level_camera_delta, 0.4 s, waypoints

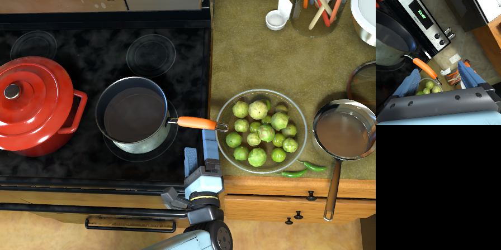R -65 880 301, -7 9 99, 48 -87 11, 94. Camera 1091, -10 92 37, 99 10 0

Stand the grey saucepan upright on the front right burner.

done
